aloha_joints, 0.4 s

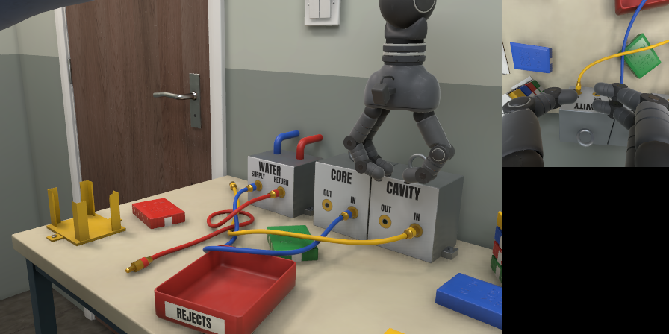R joints 123 50 -124 109 -76 15 63, 728 -368 146, 2 -1 -100, 14 99 0, 24, tips 0 -24 158, 15 23 160, -15 22 160. Torso joints 610. Camera -4 -586 362, 80 54 -26, 56 -83 0
[2.148, 0.874, -2.157, 1.902, -1.329, 0.270, 1.101, 0.16, 0.000, -0.024, 0.158, 0.015, 0.023, 0.160, -0.015, 0.022, 0.160, 0.610]

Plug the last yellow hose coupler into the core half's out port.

[2.123, 0.736, -2.099, 1.917, -1.301, 0.311, 1.130, 0.15, 0.000, -0.023, 0.159, 0.015, 0.023, 0.160, -0.015, 0.023, 0.160, 0.610]
